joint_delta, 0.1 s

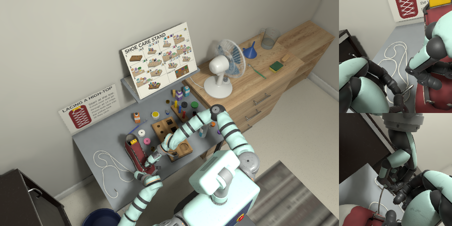R joints 95 41 -98 104 85 -12 2, 460 77 125, 10 29 -95, 7 95 30, 5, tips 15 26 90, 15 52 91, 5 36 62. L joints 36 41 -44 135 55 -130 155, 455 136 108, 27 -33 -90, -79 -62 0, 0, tips 15 -31 90, 16 -44 92, 5 -37 55. Torso joints 233. Base. Camera -18 365 1505, 42 -36 -83, -62 -78 3

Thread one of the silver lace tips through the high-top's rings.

R501492499489504501495501t500500500i500501500m500501500 L441416523496432437543501t501496498i501504498m500500500 B500500500
